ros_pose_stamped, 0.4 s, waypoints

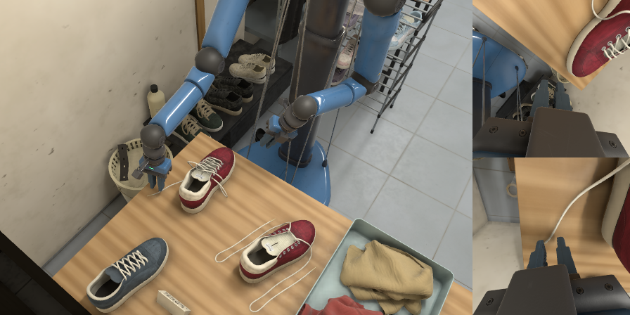R 671 -195 844, 17 4 -98, -24 97 0, 20. L 359 46 921, 19 -43 -88, 47 -75 47, 13. Base. Camera 1162 424 2039, -50 -31 -81, -55 84 2
right_pose: {position: {x: 0.6708, y: -0.1952, z: 0.8440}, orientation: {x: -0.123, y: 0.989, z: 0.011, w: 0.086}}
right_gripper: {position: 0.0203}
left_pose: {position: {x: 0.3591, y: 0.0461, z: 0.9211}, orientation: {x: 0.934, y: 0.262, z: 0.037, w: 0.241}}
left_gripper: {position: 0.0127}
base: {forward: 0.0000, left: 0.0000, turn_left: 0.000}

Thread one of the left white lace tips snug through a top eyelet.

right_pose: {position: {x: 0.6789, y: -0.1917, z: 0.8147}, orientation: {x: -0.099, y: 0.992, z: 0.010, w: 0.081}}
left_pose: {position: {x: 0.3594, y: 0.0461, z: 0.9210}, orientation: {x: 0.934, y: 0.262, z: 0.036, w: 0.241}}
base: {forward: 0.0000, left: 0.0001, turn_left: 0.000}
